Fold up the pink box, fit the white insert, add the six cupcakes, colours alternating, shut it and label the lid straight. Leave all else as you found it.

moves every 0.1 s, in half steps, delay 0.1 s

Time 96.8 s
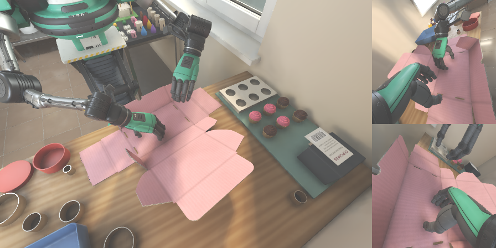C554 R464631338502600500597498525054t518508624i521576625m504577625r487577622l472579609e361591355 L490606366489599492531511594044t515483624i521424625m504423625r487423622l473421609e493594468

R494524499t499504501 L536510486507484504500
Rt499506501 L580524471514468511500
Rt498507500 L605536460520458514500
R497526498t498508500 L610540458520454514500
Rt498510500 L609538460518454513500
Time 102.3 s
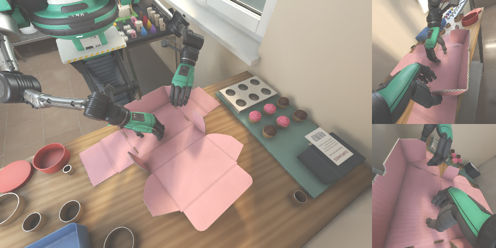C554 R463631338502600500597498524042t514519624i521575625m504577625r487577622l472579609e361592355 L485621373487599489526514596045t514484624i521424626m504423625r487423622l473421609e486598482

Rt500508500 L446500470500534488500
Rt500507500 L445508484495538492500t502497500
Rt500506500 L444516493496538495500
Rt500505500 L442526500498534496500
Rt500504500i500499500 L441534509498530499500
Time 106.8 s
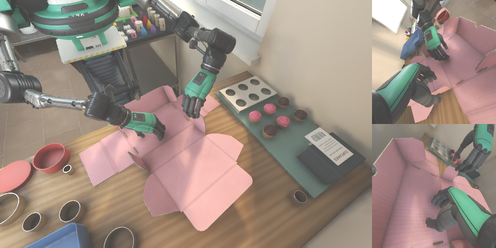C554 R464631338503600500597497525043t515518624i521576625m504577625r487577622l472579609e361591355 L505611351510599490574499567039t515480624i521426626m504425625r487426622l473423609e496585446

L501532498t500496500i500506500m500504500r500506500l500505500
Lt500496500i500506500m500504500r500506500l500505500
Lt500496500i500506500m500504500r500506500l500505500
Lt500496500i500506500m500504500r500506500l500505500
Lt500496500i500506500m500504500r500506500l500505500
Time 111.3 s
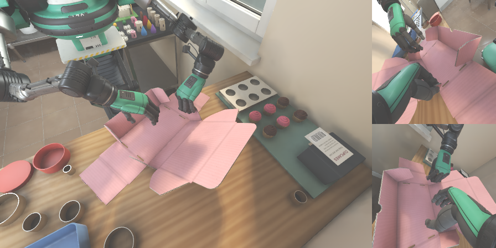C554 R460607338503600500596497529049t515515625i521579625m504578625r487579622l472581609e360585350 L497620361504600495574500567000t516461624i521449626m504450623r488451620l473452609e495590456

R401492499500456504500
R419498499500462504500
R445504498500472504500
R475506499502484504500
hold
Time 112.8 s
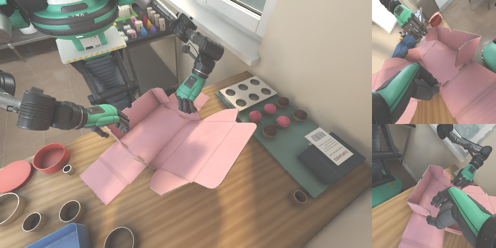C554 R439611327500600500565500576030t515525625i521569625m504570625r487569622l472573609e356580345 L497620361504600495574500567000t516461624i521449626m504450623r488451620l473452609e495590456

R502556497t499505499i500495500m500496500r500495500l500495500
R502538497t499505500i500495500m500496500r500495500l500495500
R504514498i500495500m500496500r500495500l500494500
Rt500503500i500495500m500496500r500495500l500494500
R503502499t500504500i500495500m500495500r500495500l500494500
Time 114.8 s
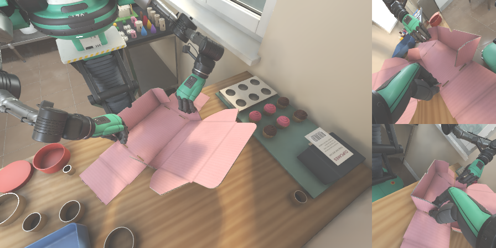C554 R439620327500600500564499577000t515540624i521552626m506552624r487548622l472549610e356583347 L497620361504600495574500567000t516461624i521449626m504450623r488451620l473452609e495590456

R515514490 L485522505508482507500
R515516490 L484522507506482506500
R514518492 L484524507502482501500
R512520491 L482524508500482496500
R511522493 L483524509499482495500
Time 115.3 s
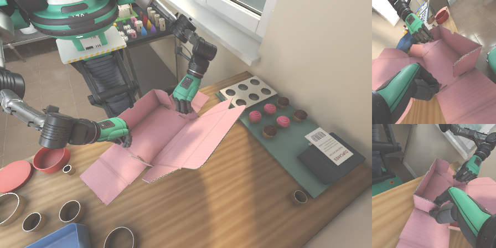C554 R442622325500600501564499577000t515541624i521552626m506553625r488542619l472549610e360582348 L492622362503600496564501577000t515461624i521450626m503449623r488450621l473450610e494592459

R509524493t506536479m499489494 L484524507497482494500
R502522504497502501500 L490520508498490496500
R494516518497508501500 L499516513502502501500
R485512533499514502500 L506512517503510502500
R481510544500516500500 L509512519503514502500
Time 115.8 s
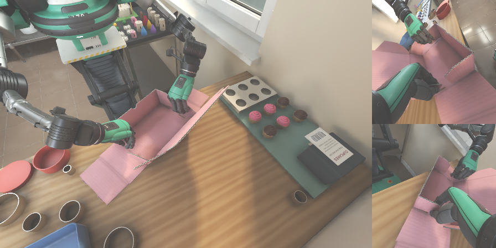C554 R443625326500600500567500574000t513542623i521552626m504555625r488542619l472549610e361583348 L490624364509599493560500580000t515461624i521450626m503449623r488449621l473450610e493594465

R477510554500520500500 L510512522502516504500
R476512560500522500500t510535480m501486492e435532513 L510512522502518504500
R477510563500524500500 L510512522503520502500t507462479i498522489l500504498
R478510566501522503500 L510512522503520502500
R481508563499522502500 L510512522503520502500
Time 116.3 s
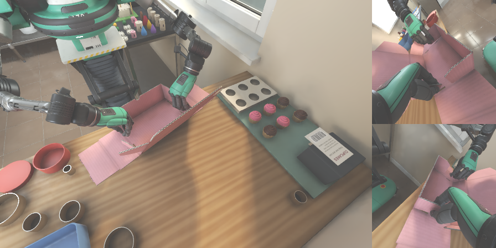C554 R439625340501600500580499560000t511542623i521551626m501555625r488542619l472549610e346590351 L491624368508599492574500568000t515461624i521450626m503449623r488449621l473450609e494592467

R483508560500520500500 L509512519502518504500
R485510554502518501500 L507510516503516502500
R486510547502516501500 L505510515503512502500
R490510533501510503500 L506510510503508502500
hold
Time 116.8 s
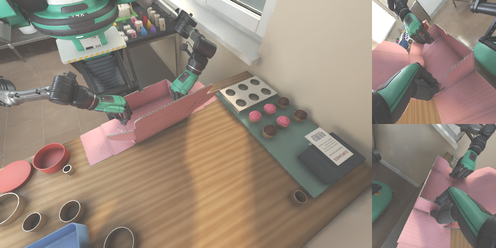C554 R436625353501600500588499547000t512542623i521552626m501555625r488542619l472549610e336595355 L492624372507599491584500555000t515461624i520449626m503449623r488450621l473451609e495591467

Rt511535481i497475488
hold
hold
R496508507500502500500 L504510500503500502500
R493508512500506500500 L505510499503504502500
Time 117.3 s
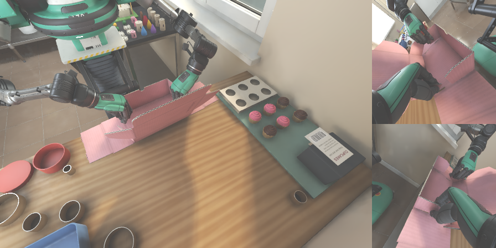C554 R435625354500600500589499546000t512541624i522551626m501554625r488542619l472549610e336595356 L492624372506599491584499554000t515461624i520449626m503449623r488450621l473451609e495591467

R494510515499508502500 L505510499503506502500
R494510515499506502500 L505510496502506501500
R496510511501504503500t511536480i497475487m504487493
Lt507463479m501507496l499502500
hold
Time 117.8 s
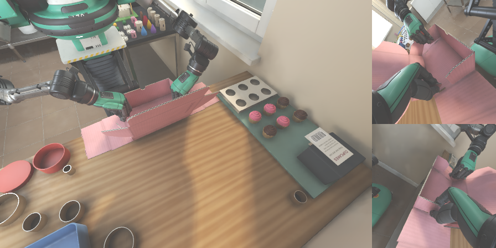C554 R435625356501600500591499541000t513541624i521552626m504554625r488542619l472549610e334596357 L492624372506599491587499549000t515460624i520449626m503449623r488450621l473451609e495591465

hold
R501500498500500500500
hold
hold
hold
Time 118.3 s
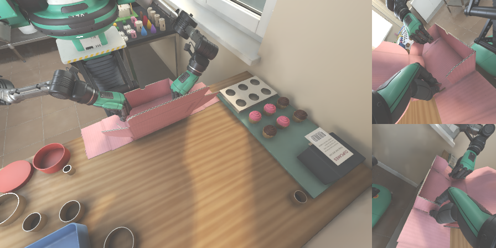C554 R435625356501600501592499540000t514541624i521552626m506554625r488542619l472549610e334596357 L492624372506599491587499549000t516460624i520449626m503449623r488450621l473451609e495591465

R503500499500500500500t511535480m499486492
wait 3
Rt510532483i497478489
Rt505516494i499489496m497493497
Rt500499500i499500500m501500500
Ri499501500m501501500r500501500l500501500
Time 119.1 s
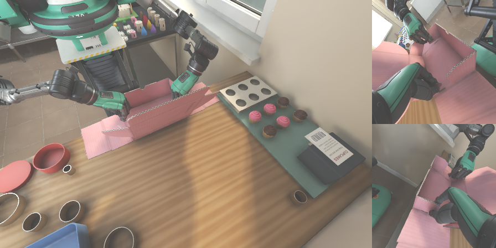C554 R435624356501600501592499540000t515541624i522552626m509554625r488542619l472549610e334596357 L492624372506599491587499549000t516460624i520449626m503449623r488450621l473451609e495591465

Rt500499500i499502500m501502500r500502500l500502500
Rt501499500i500503500m501503500r500503500l500503500
R501502498t501497499i500504499m500505500r499507501l500505500
Rt501491499i500516499m499509500r499518502l500513500
Rt501486500i500518500m498511500r499523503l500520500
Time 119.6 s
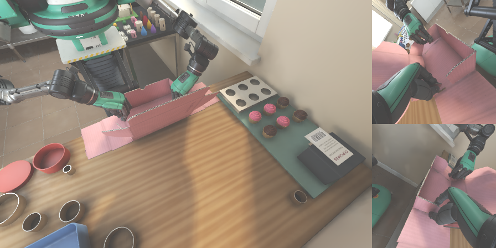C554 R435624356501600501592499540004t514536624i521553626m510557625r488546619l472552609e334596357 L492624372506599491587499549000t516460624i520448626m503449623r488450621l473452609e495591465

Rt500490501i500513500m497510501r500517501l500515500
Rm498504500r500509500 Lt506464480i498524488l500501499
Rm497501500
Rr500502500
Rm498500500
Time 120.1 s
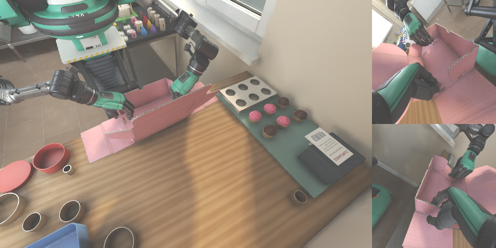C554 R435625356501600501592499540031t515524625i521569626m506569625r487569621l472571610e334596357 L492624372506599491587499549000t516460624i521448626m503449623r488451621l473452609e495591465

hold
R499502502
R497504505499500502500
R497482505
R499450502
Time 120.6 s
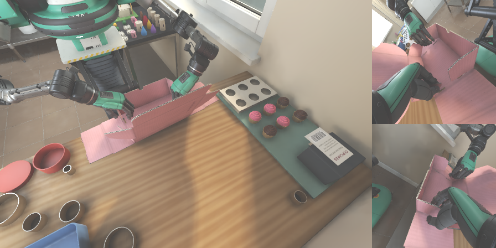C554 R434625357500600500592500540031t515524625i521569626m504569625r487570621l472571610e333596357 L492624372506599491587499549000t516460624i521448626m504449623r488451621l473452609e495591465

R499428497
R499424497
R491436495
R477456491
R454472484
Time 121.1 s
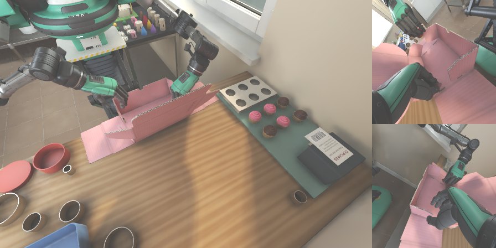C554 R432608356501600500591499540031t515524625i521569626m504569625r487570621l472571610e335592353 L492624372506599491587500549000t516460624i521448626m504449623r488451621l473452609e495591465

R432486478
R419496471501508498500
R416504465501518494500
R419510457501532487500
R422518452501542479500
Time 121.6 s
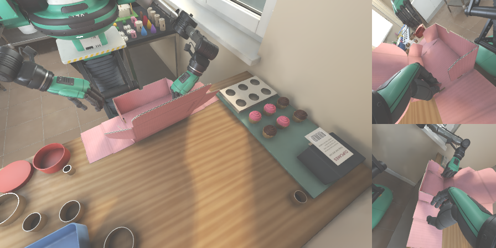C554 R414605349505600500595496532031t515524625i521569626m504569625r487570621l472571610e317588355 L492624372506599491587500549000t516460624i521448626m504449623r488451621l473452609e495591465

R431522452501544479500
R439522457501540482500
R446518461500538484500
R450516466500536484500e439458557
R454516468500532484500e463516575
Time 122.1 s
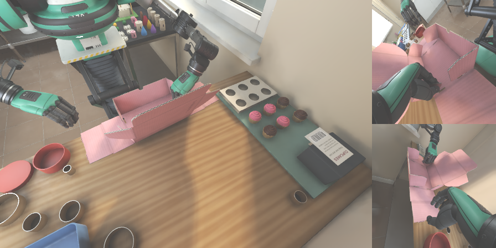C554 R397610337521598495598478495031t515524625i521569626m504569625r487570621l472571610e288574370 L492624372506599491587500549000t516460624i521448626m504449623r488451621l473452609e495591465

R450518463500534484500e478550592
R440522456500542484500e486556606
R436522455498544483500
R456516469500530488500
R482508487
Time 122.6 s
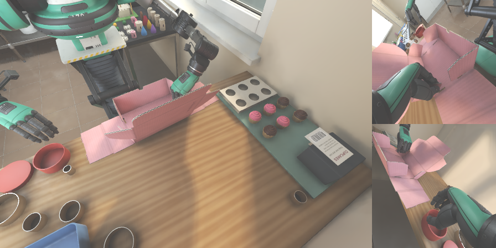C554 R383614327534593485586463464031t515524625i521569626m504569625r487570621l472571610e282582393 L492624372506599491587499549000t516460624i521448626m504449623r488451621l473452609e495591465

hold
R503502499
L504508500
hold
R502500501 Li497525488r501505498l499500500
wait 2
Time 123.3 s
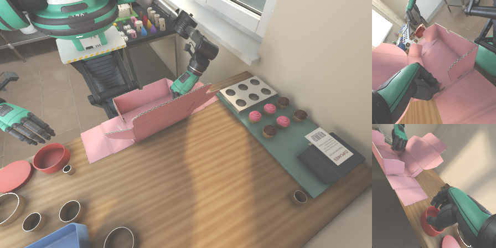C554 R382615327534593485585463462031t515524625i521569626m504569625r487570621l472571610e282584397 L492624372506599491587499549000t516460624i521448626m504449623r488451621l473452609e495591465

hold
Rt515483499i500513500m500512500r500513501l502508500
Rt514475500i499517501m500516503r501517502l503515498
Rt514479499i500517501m500517503r501517501l502515498
Rt514489498i501517499m500517501r499517499l498514497
Rt514496497i502517497m501518499r498517498l495513496
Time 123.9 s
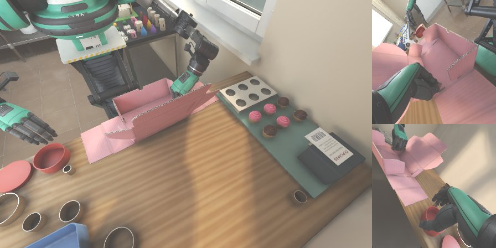C554 R382615327534593485585463462068t529502625i521586627m504585628r488586623l474585608e282584397 L492624372506599491587499549000t516460624i521449626m504449623r488451621l473452609e495591465

Rt513498497i502517496m501518498r498517497l495513495
Rt513500497i502517495m500518497r498517496l496513494 Lt504464481l501501500
Rt513500497i502516494m500517496r499516494l496513493
Rt512501496i501515493m500517494r499516493l496512492
Rt511501496i501512493m500517493r499516492l497511492
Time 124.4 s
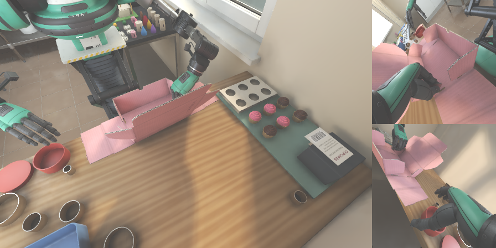C554 R382615327534593485585463462096t551498620i524614620m505614625r485614618l467606600e282584397 L492624372506599491587499549000t516461624i521449626m504449623r488451621l473452609e495591465

Rt508501497i501510494m500516492r498515491l497509492
Rt505501497i501509493m500516490r498514489l497508492
Rt506501497i501508493m500513491r499511491l498506493
Rt506501497i501506495m500509494r500508494 L501510498 B500501500
Rt504500498m500506496r500505496 L498510496 B501503500
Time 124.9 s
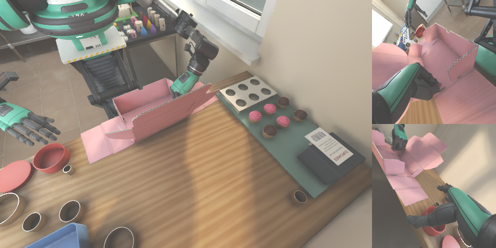C554 R382615327534593485585463462096t565500615i525629611m505640611r483638603l462621587e282584397 L492624372506599491587499549000t516461624i521449626m504449623r488451621l473452609e495591465

Rt503498498i501506495m500504497r500504496 L493508496 B501506500
Rt503496498i500505495m500504498 L490508494 B502508500
Rt503496498i500505495m500504498 L485510494 B502510500
Rt503498498i500505494m500504497 L481510493 B503512500
Rt503500498i501505494m500504496 L477510491 B503513500
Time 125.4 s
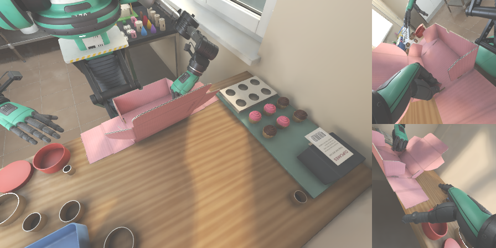C554 R385615328534593485585463462096t571496611i526637604m505649606r483645597l462623585e285584398 L492624372506599491587499550000t516461624i521449626m504450623r488451621l473452609e498591465

Rt504500499i501505494 L476508490 B503514500
Rt504500499m500502498 L475508488 B503515500
Rt505502497i500505494 L474510489 B503516500
Rt509505494i500505494 L474510489 B504516500
Rt508505494 L474510489 B504515500
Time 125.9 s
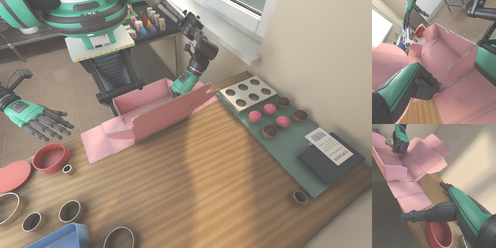C554 R392615330534593485585463462096t577496608i527642599m505653602r483645597l462623585e292584400 L492624372506599491587499549000t516461624i521449626m504450623r488451621l473452609e504593466

Rt505502496 L475508488 B503515500
Rt504501497i500500499 L477510489 B503514500
L480510491 B503513499
Rt504500497i500498502 L483508493 B503511499
Rt504500497 L486508492t505464480l499500500 B502509500
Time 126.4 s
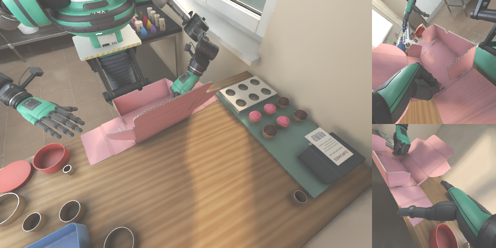C554 R400615333534593485585463462096t587501601i527645595m505653602r483645597l462623585e300584403 L492624372506599491587500549000t516461624i521449626m504450622r488451621l474452609e510594466

Rt504501496 L488510493 B501507501
Rt505502495 L494510494 B501505500
Rt505502495 L499508497
hold
Rt504501497
